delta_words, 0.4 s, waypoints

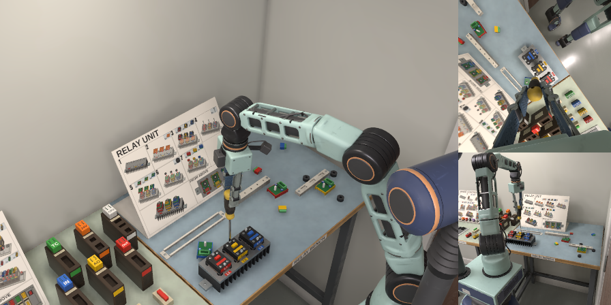R 45 1109 1105, -2 100 0, 37 1 -93, 31. Base. Camera 1382, 2 65 76, 100 -4 0

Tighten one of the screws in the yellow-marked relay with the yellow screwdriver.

R right 1 up 6 near 3 ccw 38 close 9
